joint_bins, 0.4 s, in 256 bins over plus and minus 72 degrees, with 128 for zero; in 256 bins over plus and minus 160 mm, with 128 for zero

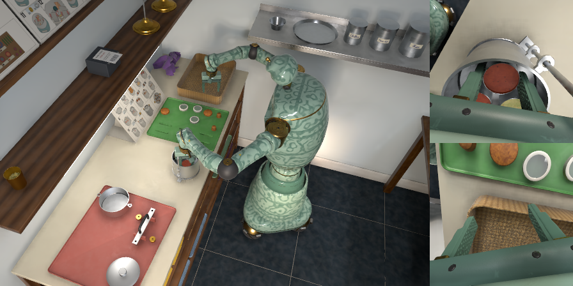R joints 99 34 -82 90 127 -117 -22, 557 -174 123, 0 1 -100, 90 44 0, 79. L joints 110 67 -105 103 121 -99 3, 493 383 84, 0 1 -100, 88 47 0, 49. Torso joints 240. Base. Camera 33 1426 1556, 19 -63 -75, -94 -33 4

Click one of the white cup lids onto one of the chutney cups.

128 128 128 128 128 128 128 183 128 128 128 128 128 128 128 149 128 128 128 128
